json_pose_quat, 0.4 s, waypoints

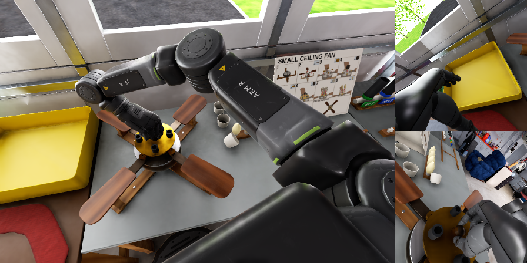R 441 -68 163, -7 -6 -100, -70 -71 9, 8, tips 13 31 123, 16 63 125, 7 45 63, -10 42 56, -22 42 51. L 447 352 324, 0 0 -100, -100 0 0, 96, tips 15 12 123, 21 -106 124, 4 -106 125, -13 -107 122, -28 -104 102. Base. Head -28 52. Camera 63 -31 641, 54 -29 -79, -47 -88 1
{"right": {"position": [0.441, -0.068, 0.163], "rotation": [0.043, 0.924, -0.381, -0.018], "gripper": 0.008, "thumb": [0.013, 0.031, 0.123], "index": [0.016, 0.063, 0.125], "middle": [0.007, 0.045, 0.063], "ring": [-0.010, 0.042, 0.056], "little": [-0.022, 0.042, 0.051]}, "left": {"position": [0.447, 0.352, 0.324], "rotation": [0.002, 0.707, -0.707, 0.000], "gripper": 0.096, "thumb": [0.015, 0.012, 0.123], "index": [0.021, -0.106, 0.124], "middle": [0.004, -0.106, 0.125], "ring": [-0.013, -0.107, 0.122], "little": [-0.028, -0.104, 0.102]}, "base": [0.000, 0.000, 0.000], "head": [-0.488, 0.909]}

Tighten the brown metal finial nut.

{"right": {"position": [0.441, -0.069, 0.165], "rotation": [0.036, 0.817, -0.575, -0.027], "gripper": 0.000, "thumb": [0.023, 0.076, 0.096], "index": [0.027, 0.014, 0.090], "ring": [-0.010, 0.043, 0.056], "little": [-0.021, 0.041, 0.052]}, "left": {"rotation": [0.001, 0.707, -0.707, 0.000]}, "head": [-0.486, 0.907]}
